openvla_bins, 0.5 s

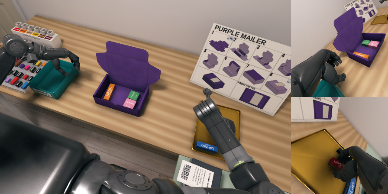R 312 153 787, -1 57 82, 100 8 -4, 36, tips 14 22 124, 21 72 125, 4 72 125, -13 72 122, -27 75 110. L -328 -118 813, 24 62 74, -75 60 -26, 36, tips 15 -21 124, 21 -72 125, 4 -72 125, -12 -73 122, -28 -75 109. Base. Camera 754, 2 -56 -83

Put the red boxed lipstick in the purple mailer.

128 128 128 128 128 128 49 128 134 127 128 124 128 128 126 128 129 122 128 128 122 128 128 128 128 128 128 128 96 128 128 128 128 128 128 128 128 128 128 128 128 128 128 128 128 128 128
